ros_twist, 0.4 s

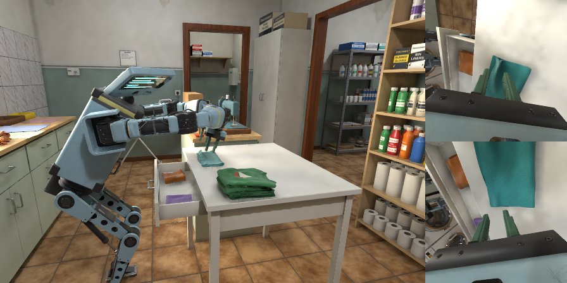R 562 -115 916, -32 0 -95, 95 -4 -31, 30. L 574 113 917, -30 1 -95, 95 -5 -30, 30. Base. Camera 244 -1366 1291, 25 94 -25, 97 -26 1

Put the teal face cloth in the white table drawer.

right_twist: {linear: {x: 0.016, y: 0.001, z: 0.060}, angular: {x: -0.02, y: -0.32, z: 0.00}}
right_gripper: {position: 0.030}
left_twist: {linear: {x: 0.015, y: -0.001, z: 0.059}, angular: {x: -0.01, y: -0.32, z: 0.00}}
left_gripper: {position: 0.030}
cmd_vel: {linear: {x: 0.000, y: 0.000}, angular: {z: 0.000}}
